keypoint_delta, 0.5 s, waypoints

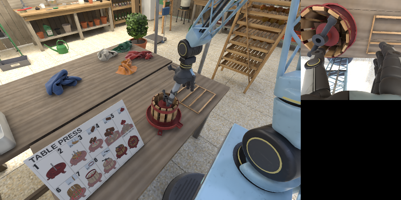R 183 537 615, 1 100 1, 69 -1 72, 152, tips 0 -91 176, 30 91 178, 0 90 179, -30 90 179. Camera 744, 1 70 72, 100 -2 0

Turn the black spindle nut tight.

R445501549500499500500499500t500497499i500500500m500500500r500500500
